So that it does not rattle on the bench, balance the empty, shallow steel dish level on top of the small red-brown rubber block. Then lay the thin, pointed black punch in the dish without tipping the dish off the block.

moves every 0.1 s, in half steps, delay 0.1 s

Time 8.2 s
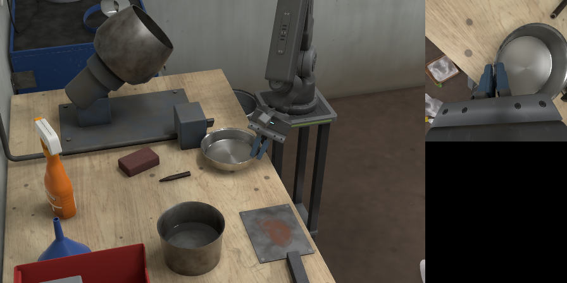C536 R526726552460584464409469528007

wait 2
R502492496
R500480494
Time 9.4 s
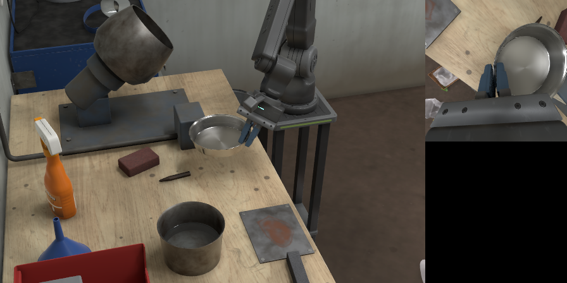C536 R516709542456584469413469539007

R403504469500524504500
R405504479500524504500
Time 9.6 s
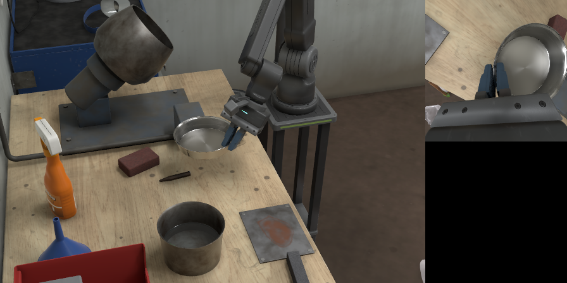C536 R506709537453584473417469546007

R414504489500520504500
R428502498500518504500
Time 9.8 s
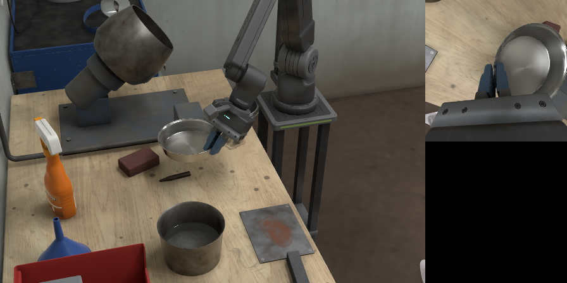C536 R496709534450584477422468554007

R446500502500514504500
R460500505500510502500
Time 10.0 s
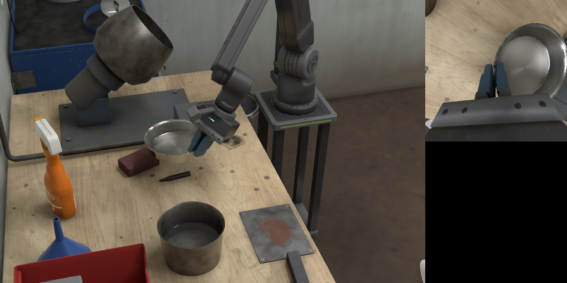C536 R488710534448583480426468559007

R478500503
hold
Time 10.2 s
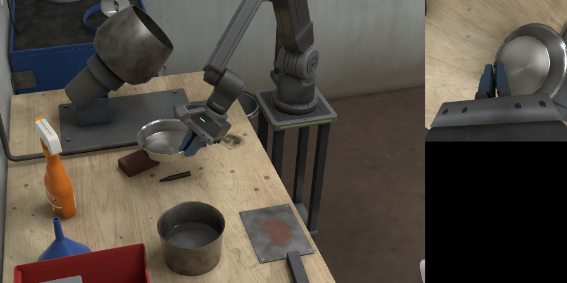C536 R483710535447583482428468562007

hold
hold
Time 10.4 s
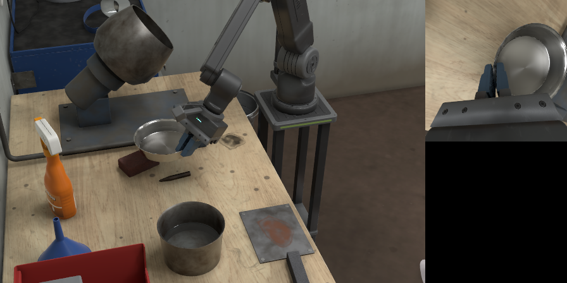C536 R482710535447583482428468562007

R484498501502502502500
R464500505502504502500
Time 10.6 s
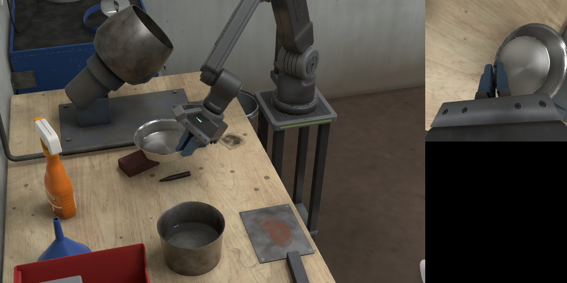C536 R481710535447583483429467562007

R446500510502506502500
R438502512502510502500
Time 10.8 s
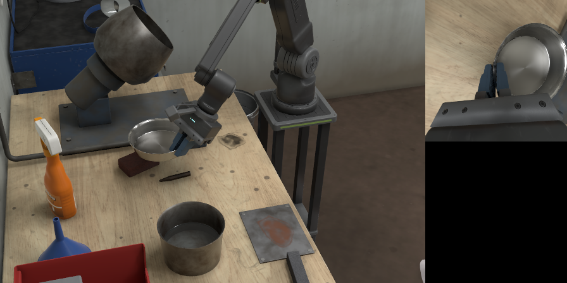C536 R477710535446583483430467563007

R438506510502510502500
R448514508502508500500
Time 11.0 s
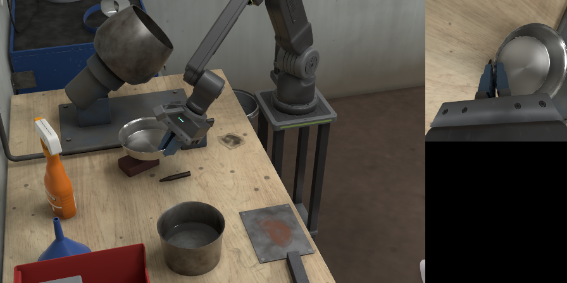C536 R469711537446583486433467566007

R464522507500506500500
R478528505500504502500
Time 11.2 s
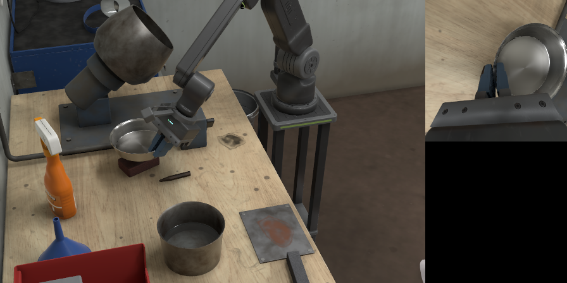C536 R465714537446583488434467568007

R490526502
R498520500
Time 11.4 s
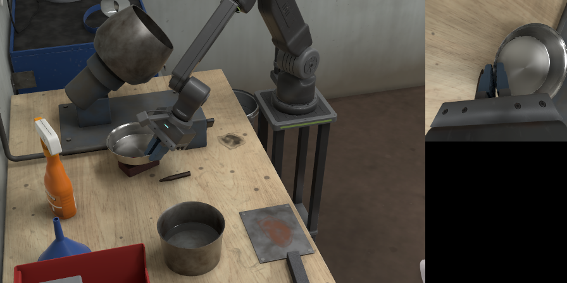C536 R464716538445583488435467568007

R502512500
R502508502
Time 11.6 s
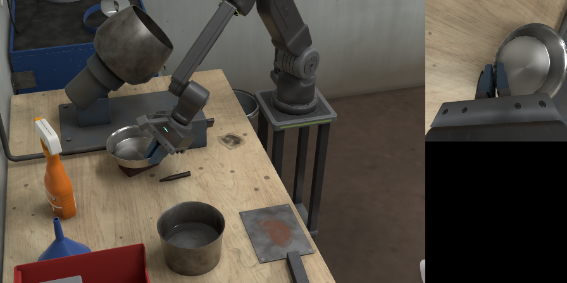C536 R463718537445583488435467568007

R500504500
hold
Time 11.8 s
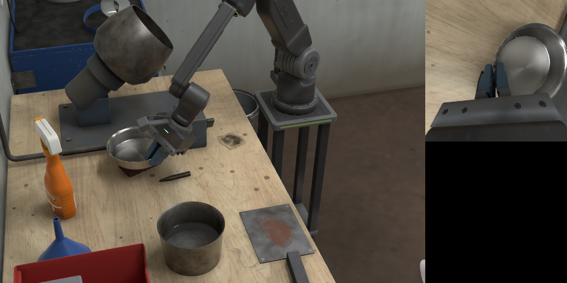C536 R464719538445583488435467568007

hold
R500500500500500500531
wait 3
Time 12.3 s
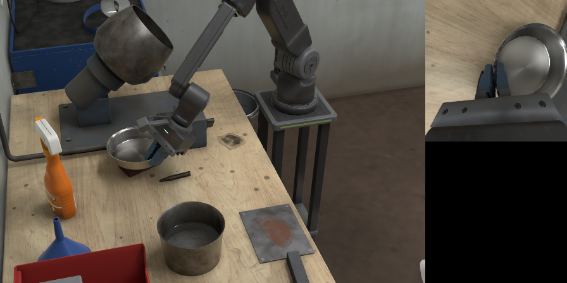C536 R464719538445583488435467569007

hold
hold
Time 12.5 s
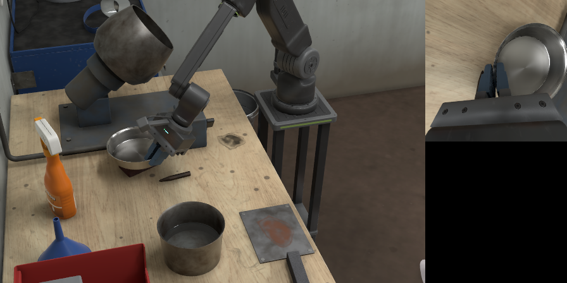C536 R464719538445583488435467569008

hold
hold
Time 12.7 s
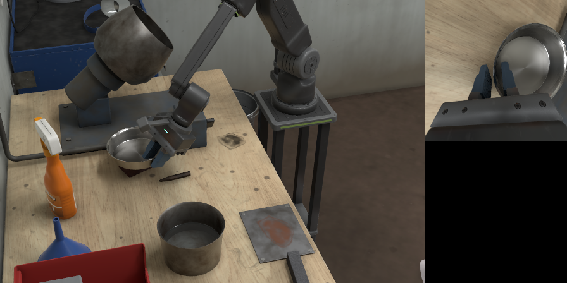C536 R463719538445583488435467568026

hold
hold
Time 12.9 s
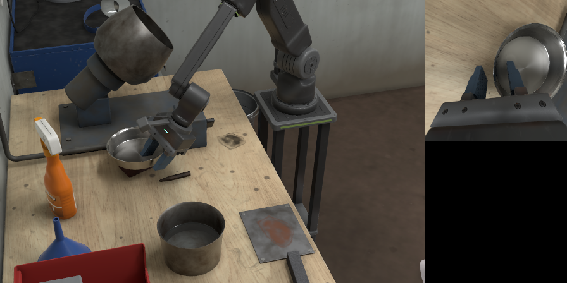C536 R464719538445583488435467568038

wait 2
R502482498
R506462496
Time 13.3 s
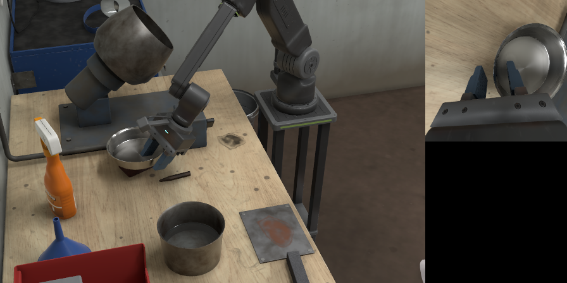C536 R464719538445583488435467568038

R512448494494504500500
R520446497488508502500
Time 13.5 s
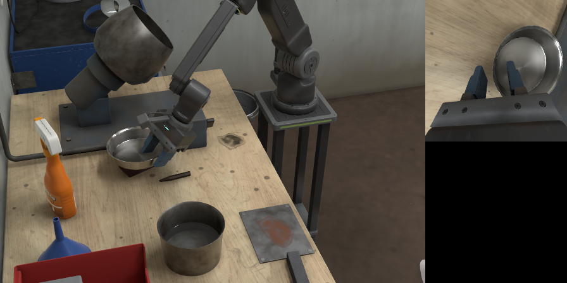C536 R464714537445583488435467569038

R528462501480514503500
R532484503476518503500
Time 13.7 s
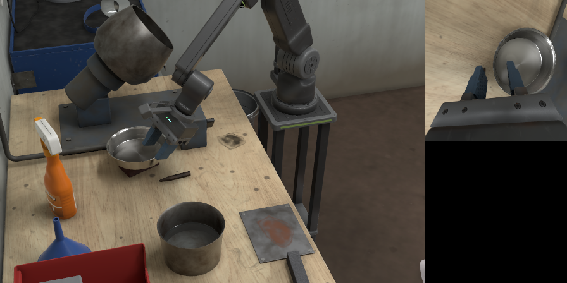C536 R466709537444582486437469572038

R532500505474520503500
R530506505476518503488
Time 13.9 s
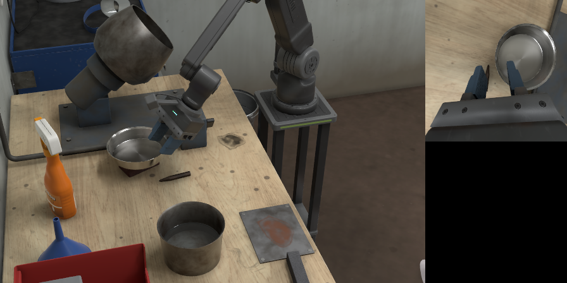C536 R470707537442580483443475578038

R528508505478516503500
R524510507480516501500
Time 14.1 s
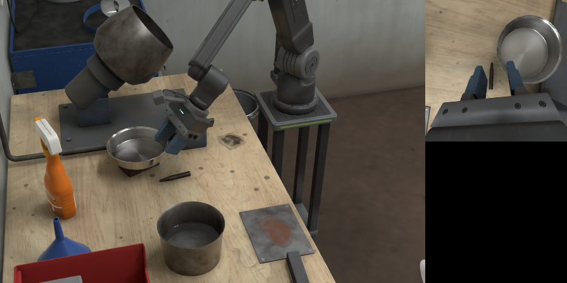C536 R473708538439577479450484585038

R522510505480516501500
R520512505482514503500
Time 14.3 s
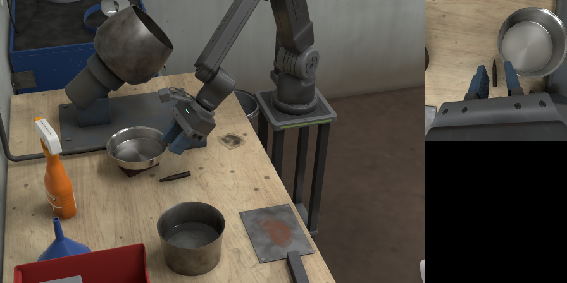C536 R476709539438575477455490589026

R520514505484512503500
R518514505486512502500
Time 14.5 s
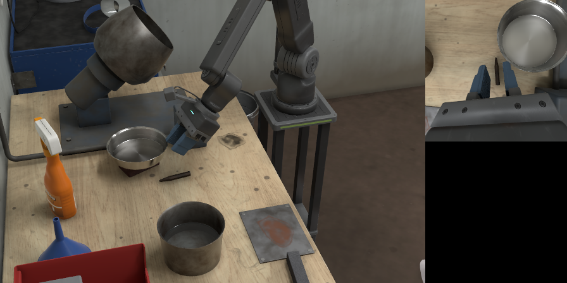C536 R478710539435572475459495591026

R512518502492508500500
R508520502496504500500
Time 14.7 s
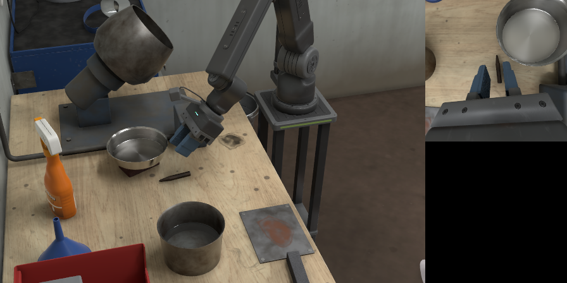C536 R480711539434571474462498592026

R504514502
hold
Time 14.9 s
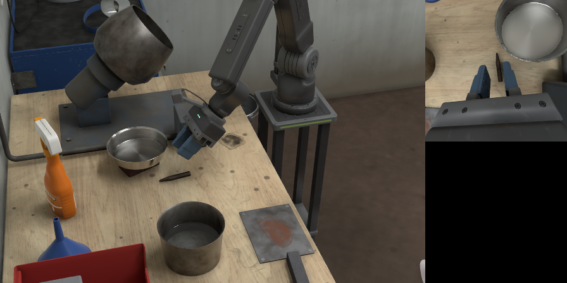C536 R480714540434571474463500593026

hold
hold
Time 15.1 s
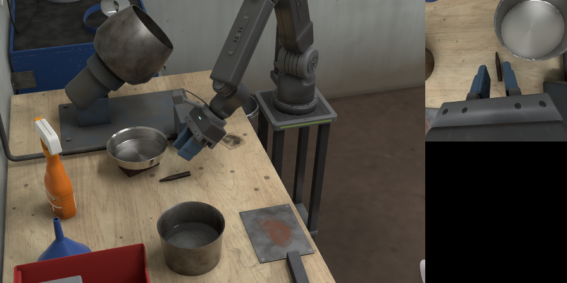C536 R481714540434570474463500593026

R488518496
R478536491
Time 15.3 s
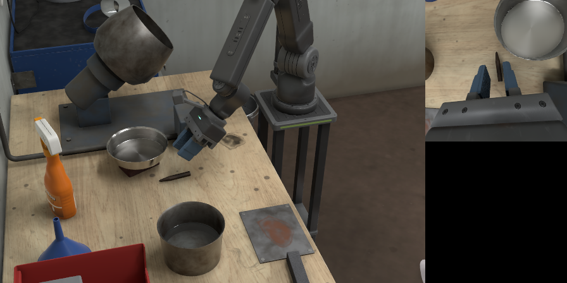C536 R480716539434570474463500593026

R476548489
R478548489
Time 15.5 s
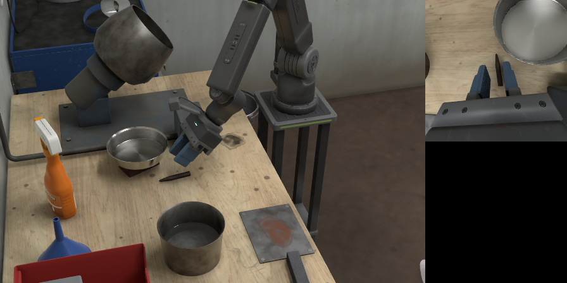C536 R478719538434570474463500593026

R484544492
R490534496
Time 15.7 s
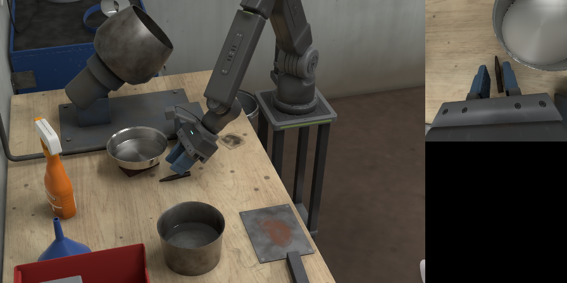C536 R475724537434571474463500593026

R496524498
R498516500
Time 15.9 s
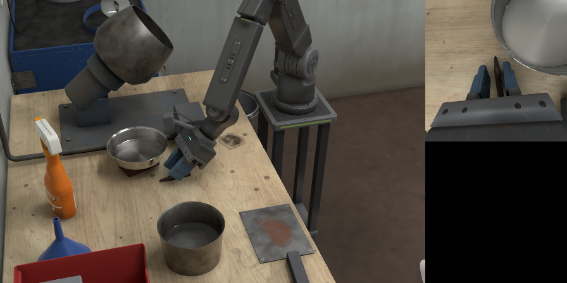C536 R475728537434571474463500593026

R498508500
hold
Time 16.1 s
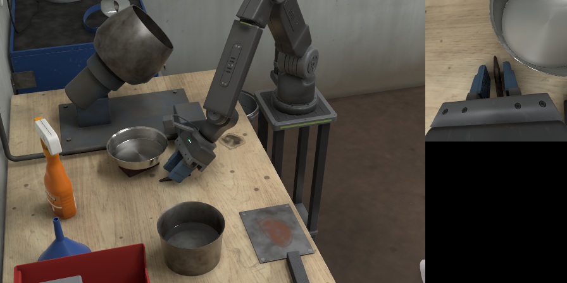C536 R474729537434570474463500593026

hold
R500500500500500500474
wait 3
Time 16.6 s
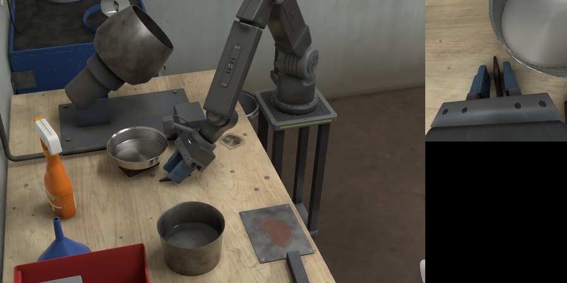C536 R474729537434570474463500593026

hold
hold
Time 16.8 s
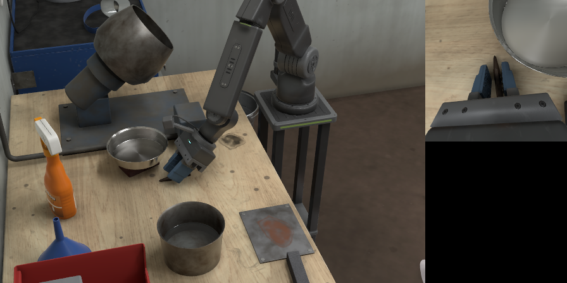C536 R474729537434570474463500593013

hold
hold
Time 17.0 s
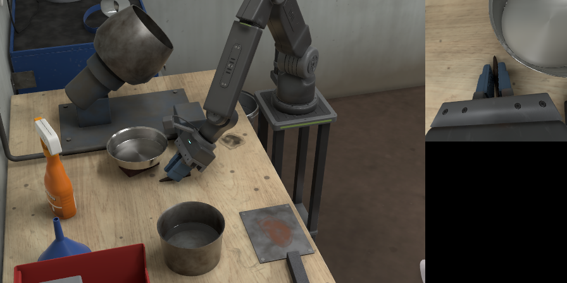C536 R474729537434570474463500593011

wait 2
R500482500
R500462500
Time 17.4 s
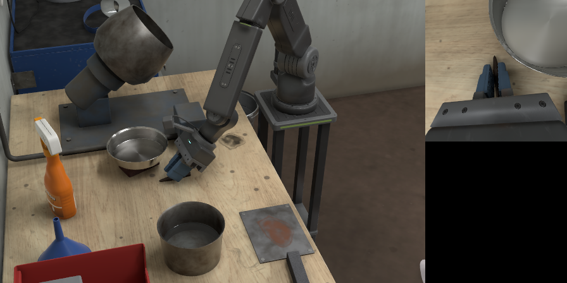C536 R474729537434570474463500593011

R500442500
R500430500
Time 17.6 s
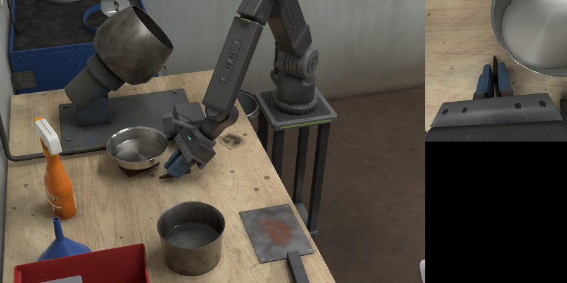C536 R474724537434570474463500593012

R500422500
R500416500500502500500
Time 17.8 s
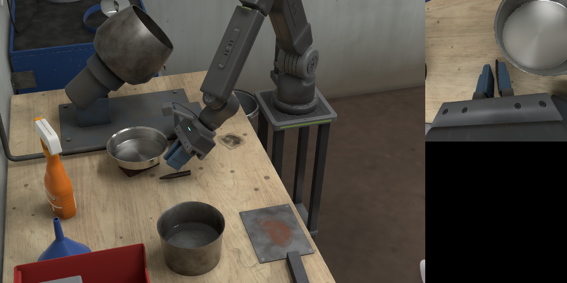C536 R474718537434570474464500593010

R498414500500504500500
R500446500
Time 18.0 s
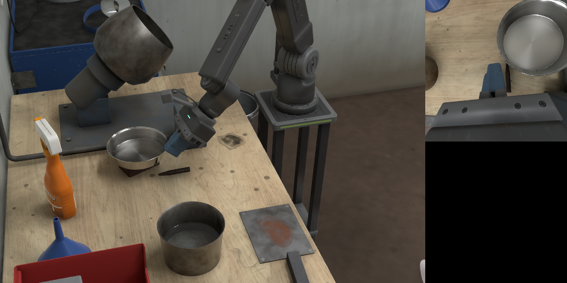C536 R474707537433570475465500594000

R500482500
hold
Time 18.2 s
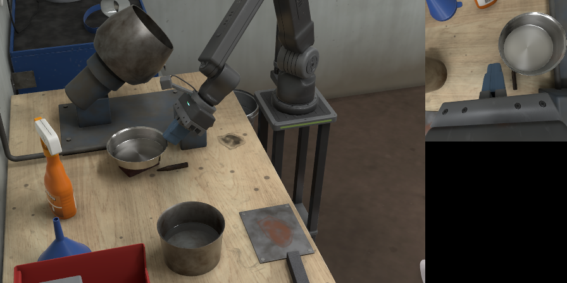C536 R475702537433570475465500594000

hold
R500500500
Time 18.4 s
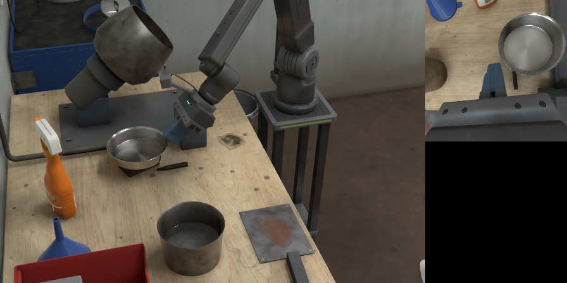C536 R474702537433570475465500594000

R500500500500500500526
R508506508
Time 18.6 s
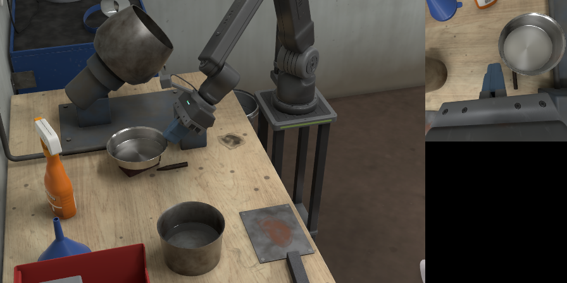C536 R474702537433570475465500594000

R517514521500502500500
R527524533500504500500
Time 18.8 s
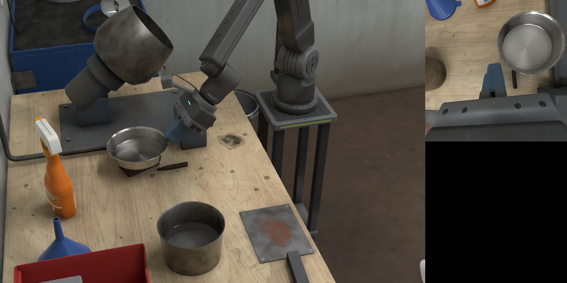C536 R476703538433570475465500594000

R535534543500508502500
R533544545500510502500
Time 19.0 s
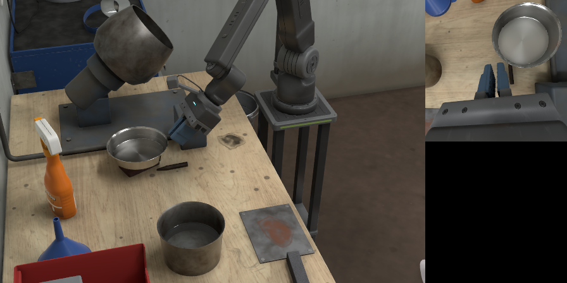C536 R480707544432570477468500595017

R525550541500510500500
R511556528500508500500
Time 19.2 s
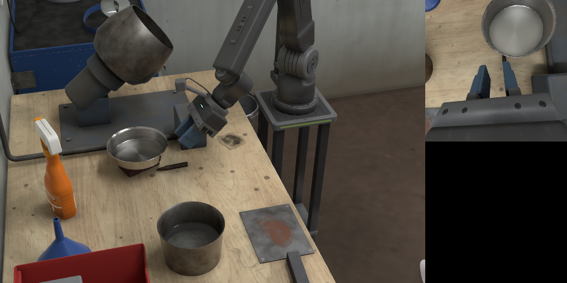C536 R482712548431570480471500596026

R494558516500508500500
R482556503500506500500
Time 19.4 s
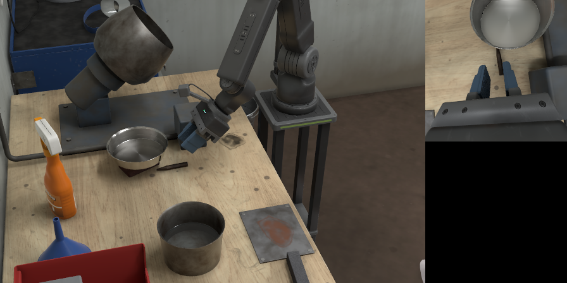C536 R483717550431570481473500596026

R478548497
R480538495500502500500
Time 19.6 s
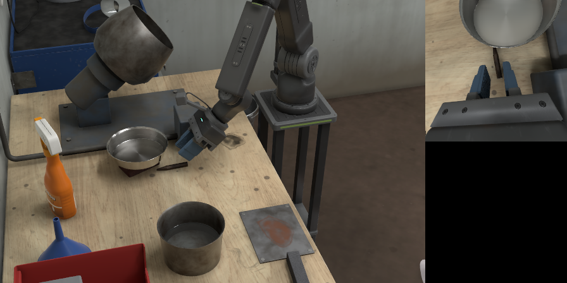C536 R480723550431570482475500597026

R484528496
R488520498
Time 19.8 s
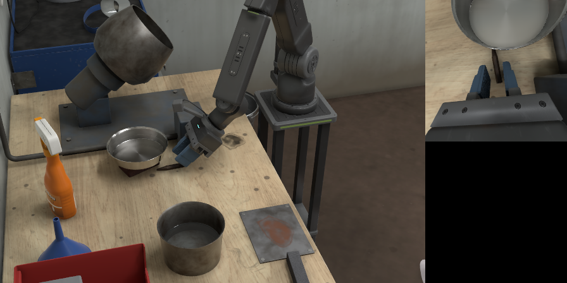C536 R478727549430570483476500597026

R492514498
R496508498
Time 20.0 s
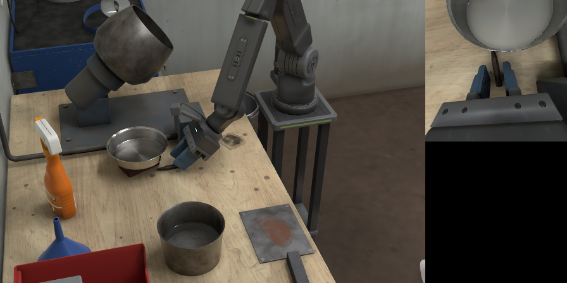C536 R477728549430570483476500597026

hold
hold
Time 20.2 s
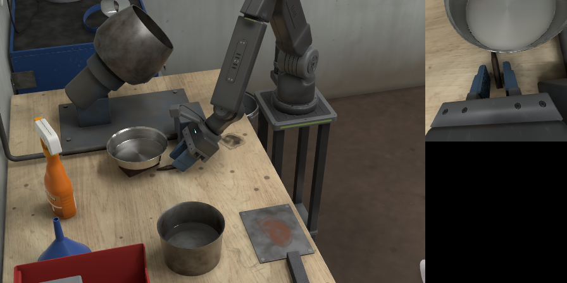C536 R477729549430570483476500597026

R500498500500500500474
hold
hold
